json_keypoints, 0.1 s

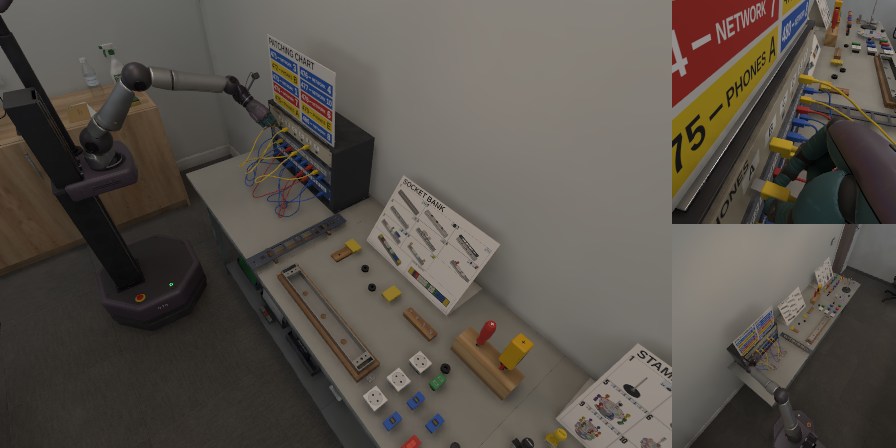R 743 -237 1031, 55 -5 -83, 2 -100 7, 2, tips 16 35 125, 16 60 126, 7 45 64, -10 42 58, -22 41 52. Base. Camera 161 -1588 1842, 40 59 -70, 84 -55 2
{"arm": {"points": [676.2, -230.6, 1130.6, 742.3, -225.6, 1029.9, 742.7, -247.8, 1031.6], "thumb": [15.9, 35.1, 124.5], "index": [15.5, 59.8, 125.8], "middle": [6.7, 45.0, 63.8], "ring": [-10.4, 42.1, 57.5], "little": [-22.1, 41.4, 52.3]}, "base": [0.0, 0.0, 0.000]}

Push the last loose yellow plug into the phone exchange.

{"arm": {"points": [676.7, -230.2, 1132.0, 743.0, -226.3, 1031.5, 743.4, -246.3, 1033.0], "thumb": [17.0, 42.5, 122.4], "index": [16.6, 52.4, 123.6], "middle": [6.7, 45.0, 64.0], "ring": [-10.5, 42.1, 57.5], "little": [-21.8, 41.4, 52.3]}, "base": [0.2, 0.0, 0.000]}
